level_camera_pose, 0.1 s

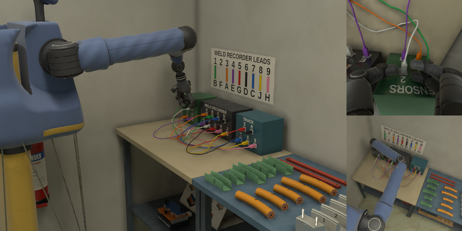R 79 622 2487, 22 96 17, -53 -3 84, 25, tips 0 -24 159, 15 23 160, -15 26 160. Base. Camera 739, 0 26 97, 100 2 0
R520656872522596517447497584025t500500500i500500500m500500500 B500500500

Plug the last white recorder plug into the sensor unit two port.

R518651871518597513446499584024m500497500
